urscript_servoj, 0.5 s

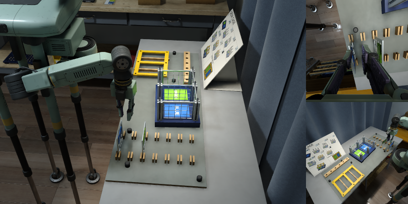R joints 115 105 -65 124 -62 101 -65, 454 -261 976, 0 1 -100, 99 -17 0, 23. Torso joints 609. Base. Camera 636 -1171 1767, -6 78 -62, 100 8 0
servoj([2.0145, 1.8349, -1.1279, 2.1704, -1.0868, 1.7624, -1.1398])
rq_move(206)
set_torso([0.609])
set_base([0.000, 0.000, 0.0000])

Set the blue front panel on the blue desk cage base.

servoj([2.0869, 1.7189, -1.2129, 2.1832, -1.2357, 1.7671, -1.4104])
